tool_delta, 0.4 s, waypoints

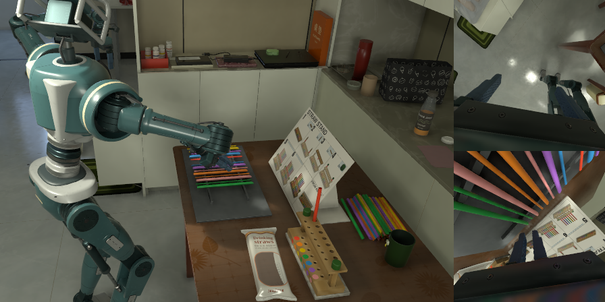R 50 908 1379, 75 66 9, 24 -40 88, 14. L -518 670 1821, 0 100 0, 66 0 -75, 110. Base. Camera 1766, 2 52 85, 100 -4 0

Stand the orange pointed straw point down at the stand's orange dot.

R565533494495500437500 L500500500 B500500500
